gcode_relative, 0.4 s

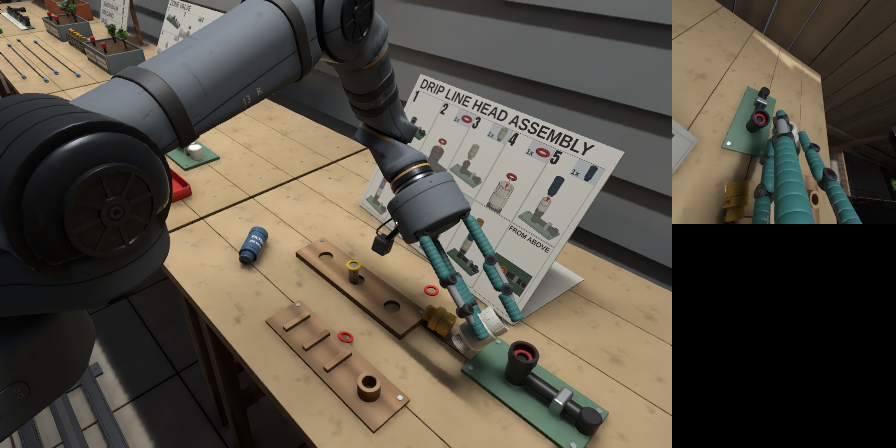R 480 -362 112, -36 -74 -56, -42 -41 81, 44. Base. Camera 45 -420 557, 67 46 -59, 55 -83 -2

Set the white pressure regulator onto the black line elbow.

G91 G1 X9.1 Y-24.9 Z19.1 A-20.3 B-15.9 C-7.9 S35.1
